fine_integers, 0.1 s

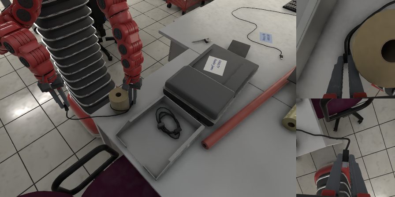R 431 -305 109, 22 -3 -97, -41 -91 -7, 14. L 570 -42 30, 10 -15 -98, -83 -56 0, 9. Camera 981 -352 730, -42 43 -80, 69 72 2
43147,-30465,10915,-30287,6568,-3519,1403,57028,-4223,2951,26936,-14340,2461,900

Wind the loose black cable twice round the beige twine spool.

43365,-27683,11593,-30138,8200,-2860,9,57030,-4214,2942,26953,-14329,2452,0
